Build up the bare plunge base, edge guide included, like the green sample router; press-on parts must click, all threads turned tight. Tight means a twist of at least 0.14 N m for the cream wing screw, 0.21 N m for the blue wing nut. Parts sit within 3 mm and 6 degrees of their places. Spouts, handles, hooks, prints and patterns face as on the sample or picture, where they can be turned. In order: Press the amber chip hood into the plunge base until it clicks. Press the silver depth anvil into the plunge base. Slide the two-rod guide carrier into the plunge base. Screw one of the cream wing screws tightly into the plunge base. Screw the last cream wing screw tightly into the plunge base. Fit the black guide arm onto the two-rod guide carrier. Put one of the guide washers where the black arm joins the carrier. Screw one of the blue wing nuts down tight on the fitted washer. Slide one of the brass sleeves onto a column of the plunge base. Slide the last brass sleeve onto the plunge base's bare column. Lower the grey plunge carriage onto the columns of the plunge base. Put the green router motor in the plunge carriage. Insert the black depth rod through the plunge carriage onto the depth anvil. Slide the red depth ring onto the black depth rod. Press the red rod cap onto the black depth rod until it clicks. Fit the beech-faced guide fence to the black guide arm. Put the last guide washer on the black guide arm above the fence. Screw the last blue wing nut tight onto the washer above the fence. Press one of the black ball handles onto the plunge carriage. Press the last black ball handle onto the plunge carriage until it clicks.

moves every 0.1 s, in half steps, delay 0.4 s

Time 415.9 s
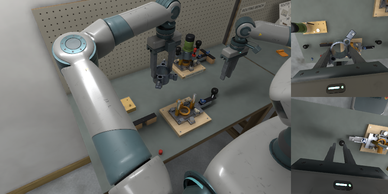C545 R605653438500600500412500453031e683593406 L524625409499600500591501541073e461565355

L570564479500556500500
L542558486500534500500
L522548491500518500500
L509530495
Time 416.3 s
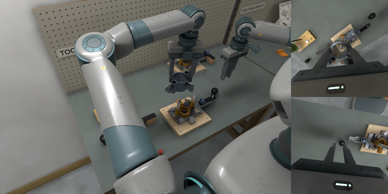C545 R605653438500600500412500453031e683594406 L541630405500600500600500497073e469569360

hold
hold
L499498496
hold
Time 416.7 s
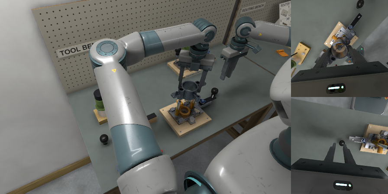C545 R605653438500600500412500453031e683594407 L550641403500600500596500471073e474577364

hold
hold
hold
L499502499
L497506500501500499500
